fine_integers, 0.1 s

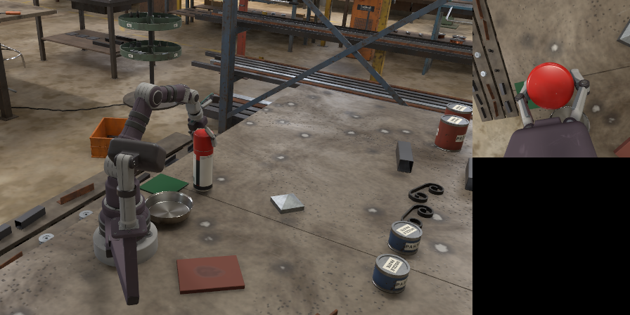R 268 272 181, 30 31 -90, 72 -70 0, 65. Camera -21 -1085 813, 25 86 -44, 97 -26 5
26763,27167,18107,-26816,-11310,-6086,6496

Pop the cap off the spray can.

23189,24509,17907,-26695,-11466,-5995,5561
